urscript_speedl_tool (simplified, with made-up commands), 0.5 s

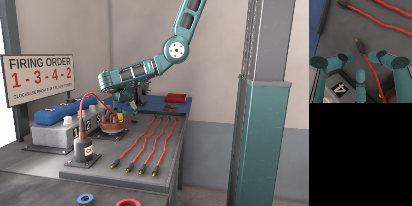R -109 254 961, 17 83 54, -24 56 -79, 32, tips 0 -24 152, 21 12 152, -21 12 152. Base. Camera 1130, 0 22 98, 100 -2 0

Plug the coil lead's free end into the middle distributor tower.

speedl(in_tool([0.001, -0.007, 0.039, 0.01, -0.02, -0.06]), a=5)
rq_move(200)
set_thumb([0.000, -0.002, 0.000])
set_index([0.000, 0.000, 0.000])
set_middle([0.000, 0.000, 0.000])
set_base([0.000, 0.000, 0.000])
